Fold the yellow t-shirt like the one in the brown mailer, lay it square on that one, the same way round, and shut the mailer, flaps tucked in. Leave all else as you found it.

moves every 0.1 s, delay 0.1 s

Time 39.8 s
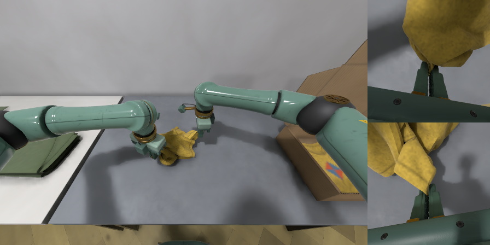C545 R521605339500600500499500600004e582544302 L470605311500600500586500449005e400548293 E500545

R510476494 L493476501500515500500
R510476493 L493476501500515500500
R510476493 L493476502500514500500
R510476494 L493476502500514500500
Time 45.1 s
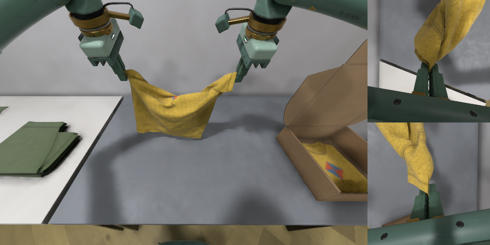C545 R543541345500594535500465594004e601511288 L454541344500594535501535406004e399522291 E500545

R504489523511500500500 L496489522511500500500
R505490523511500500500 L496489523511500500500
R504490522512500500500 L495490522511500500500
R504489522512500500500 L495489522511500500500
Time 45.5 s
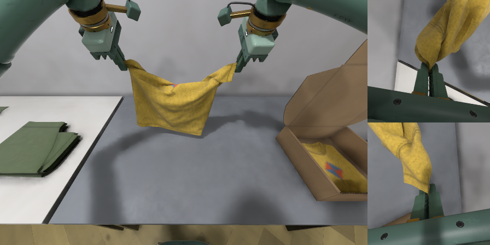C545 R545537355500587549500451587003e600513289 L452537354500587549501549413004e401526293 E500545

R504489521511500500500 L496490520511500500500
R503493513 L497493513
L499497505503500500500
hold
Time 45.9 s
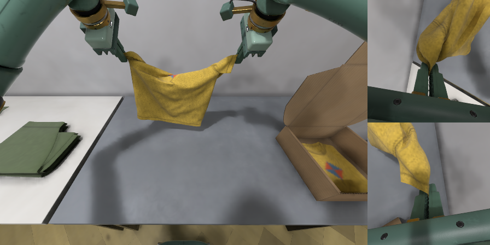C545 R546534361500582557500443582003e600515290 L451534360500582557501557418004e402529294 E500545

R500499499501500500500
hold
hold
hold
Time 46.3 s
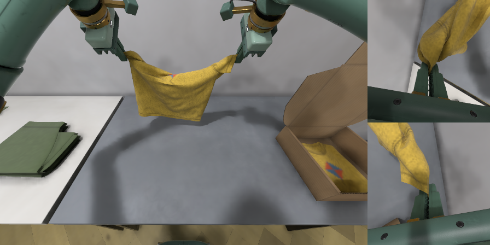C545 R546534361500582557500443582003e601515290 L451534360500582557501557418004e402529295 E500545

hold
R500499498
L500499499501500500500
hold
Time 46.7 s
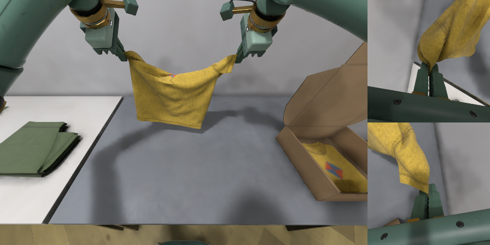C545 R546534361500582557500443582003e601515290 L451534360500582557501557418004e402529294 E500545

R499499499
L500499499
hold
hold
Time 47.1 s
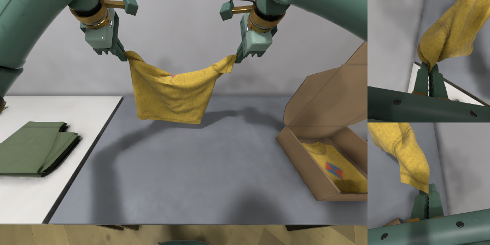C545 R546534361500582557500443582003e601515290 L451534360500582557501557418004e402529294 E500545

hold
L500499499
hold
hold
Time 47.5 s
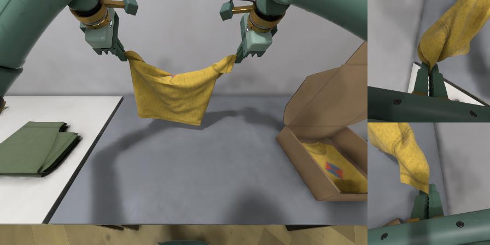C545 R546534361500582557500443582003e600515290 L451534360500582557501557418004e402529294 E500545

hold
hold
hold
hold
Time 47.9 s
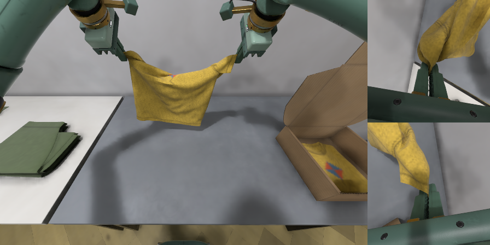C545 R546534361500582557500443582003e600515290 L451534360500582557501557418004e402529294 E500545

hold
hold
hold
hold
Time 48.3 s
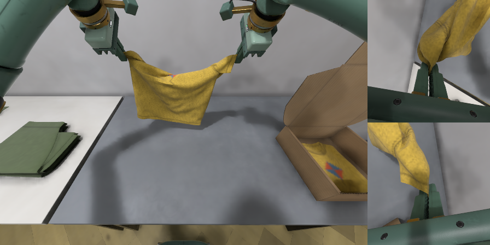C545 R546534361500582557500443582003e600515290 L451534360500582557501557418004e402529294 E500545

hold
hold
hold
R501500509 L499501509
